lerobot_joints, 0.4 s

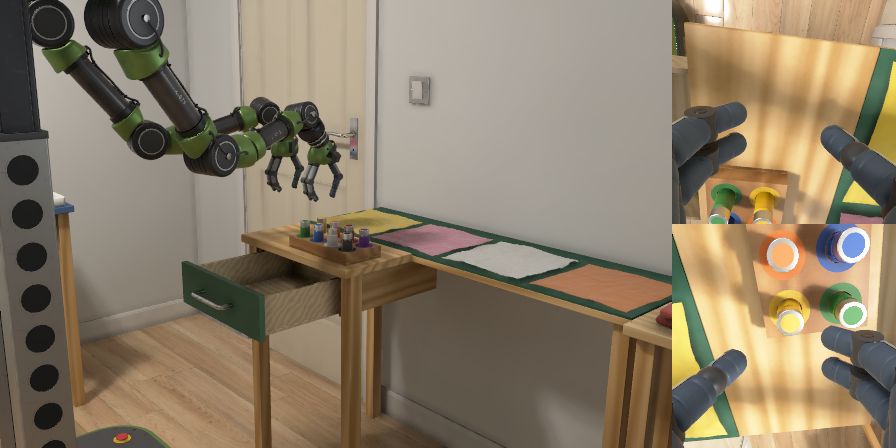R joints -13 31 76 -11 -68 -163, 698 -94 924, 0 0 -100, -100 5 0, 50, tips 0 -34 145, 12 33 147, -12 33 146. L joints -14 31 75 -11 -68 -164, 700 85 924, 0 0 -100, 100 3 0, 49, tips 0 34 146, 12 -33 147, -12 -33 147. Torso joints 644. Base. Camera -585 -1664 1337, 63 74 -24, 76 -65 0
{"right_j1.pos": -13.4, "right_j2.pos": 30.9, "right_j3.pos": 76.0, "right_j4.pos": -11.3, "right_j5.pos": -68.3, "right_j6.pos": -163.5, "right_grip.pos": 39, "right_thumb_x.pos": 0.0, "right_thumb_y.pos": -34.0, "right_thumb_z.pos": 145.1, "right_index_x.pos": 11.5, "right_index_y.pos": 32.8, "right_index_z.pos": 146.5, "right_middle_x.pos": -11.5, "right_middle_y.pos": 32.8, "right_middle_z.pos": 146.3, "left_j1.pos": -14.0, "left_j2.pos": 31.4, "left_j3.pos": 75.2, "left_j4.pos": -10.7, "left_j5.pos": -67.8, "left_j6.pos": -163.9, "left_grip.pos": 39, "left_thumb_x.pos": 0.0, "left_thumb_y.pos": 33.8, "left_thumb_z.pos": 145.6, "left_index_x.pos": 11.5, "left_index_y.pos": -32.8, "left_index_z.pos": 146.7, "left_middle_x.pos": -11.5, "left_middle_y.pos": -32.8, "left_middle_z.pos": 146.7, "t1.pos": 643.8, "forward.pos": 0.0, "left.pos": 0.0, "turn_left.pos": 0.0}

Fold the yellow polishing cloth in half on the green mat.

{"right_j1.pos": -13.4, "right_j2.pos": 31.0, "right_j3.pos": 75.9, "right_j4.pos": -11.3, "right_j5.pos": -68.3, "right_j6.pos": -163.5, "right_grip.pos": 40, "right_thumb_x.pos": 0.0, "right_thumb_y.pos": -34.3, "right_thumb_z.pos": 145.1, "right_index_x.pos": 11.5, "right_index_y.pos": 33.4, "right_index_z.pos": 146.6, "right_middle_x.pos": -11.5, "right_middle_y.pos": 33.1, "right_middle_z.pos": 146.3, "left_j1.pos": -14.0, "left_j2.pos": 31.5, "left_j3.pos": 75.0, "left_j4.pos": -10.7, "left_j5.pos": -67.8, "left_j6.pos": -163.9, "left_grip.pos": 40, "left_thumb_x.pos": 0.0, "left_thumb_y.pos": 33.8, "left_thumb_z.pos": 145.6, "left_index_x.pos": 11.5, "left_index_y.pos": -33.3, "left_index_z.pos": 146.8, "left_middle_x.pos": -11.5, "left_middle_y.pos": -33.3, "left_middle_z.pos": 146.8, "t1.pos": 643.8, "forward.pos": 64.7, "left.pos": 0.4, "turn_left.pos": -0.2}
